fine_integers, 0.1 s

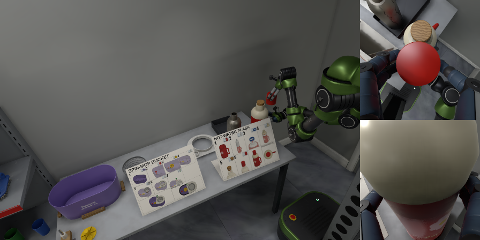R 617 67 152, 73 64 -24, 66 -75 1, 108, tips 0 -62 146, 12 63 147, -12 63 147. L 559 39 367, 36 18 -92, 42 -91 -1, 56, tips 0 35 144, 12 -38 147, -12 -38 146. Base. Camera -336 1094 1205, 74 -31 -60, -47 -87 -14
61678,6661,15185,-20407,-7774,-15984,10803,0,-6178,14604,1152,6326,14714,-1152,6343,14704,55896,3865,36716,-29135,-6343,-6064,5591,0,3500,14434,1151,-3764,14654,-1152,-3837,14642,0,0,0

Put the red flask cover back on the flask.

61665,6664,15235,-20407,-7781,-15987,9313,0,-2221,14589,1151,3406,14916,-1152,3064,14835,56767,4253,36747,-29133,-6343,-6075,4140,0,199,13332,1151,-766,13857,-1151,-736,13844,-4,3,-3
